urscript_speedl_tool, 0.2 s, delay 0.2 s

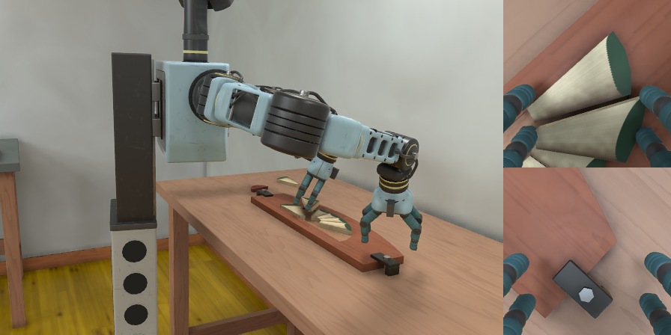R 320 376 995, 12 94 31, 94 -1 -35, 87, tips 19 -52 131, 19 51 131, -19 52 131, -19 -51 131. L 169 392 1319, -36 93 10, 28 0 96, 78, tips 19 47 131, 19 -47 131, -19 -48 131, -19 48 131. Base. Camera 453, 1 22 97, 100 -3 0

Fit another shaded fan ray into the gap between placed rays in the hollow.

speedl(in_tool([0.000, 0.000, 0.000, 0.00, 0.00, 0.00]), a=5) # right
rq_move(56) # right
set_thumb([0.000, 0.000, 0.000]) # right
set_index([0.000, 0.000, 0.000]) # right
set_middle([0.000, 0.000, 0.000]) # right
set_ring([0.000, 0.000, 0.000]) # right
speedl(in_tool([-0.006, -0.003, 0.010, 0.00, 0.00, 0.00]), a=5) # left
rq_move(77) # left
set_thumb([0.000, 0.000, 0.000]) # left
set_index([0.000, 0.000, 0.000]) # left
set_middle([0.000, 0.000, 0.000]) # left
set_ring([0.000, 0.000, 0.000]) # left
set_base([0.000, 0.000, 0.00])
